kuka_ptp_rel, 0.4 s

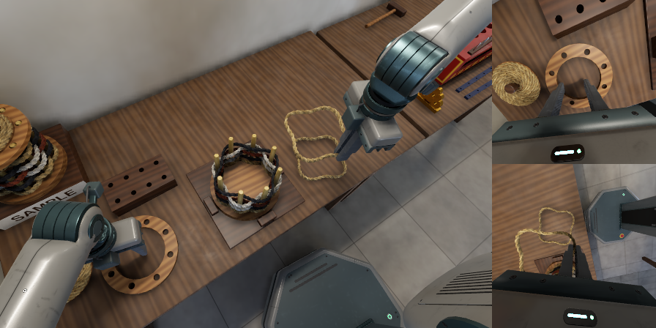R joints 104 16 -95 123 -80 82 33, 425 6 179, 0 0 -100, -96 29 0, 6. L joints 105 83 -119 112 86 -76 23, 458 531 45, 0 1 -100, -12 -99 -1, 50. Torso joints 667. Base. Camera 267 362 701, 39 -24 -89, -45 -89 5

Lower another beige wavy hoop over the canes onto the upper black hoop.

R: PTP_REL {A1 0.28, A2 -10.84, A3 2.18, A4 -11.52, A5 1.49, A6 1.80, A7 -9.93}
R: GRIP(0.3)
L: PTP_REL {A1 -0.01, A2 -0.03, A3 0.00, A4 0.06, A5 -0.04, A6 -0.01, A7 0.10}
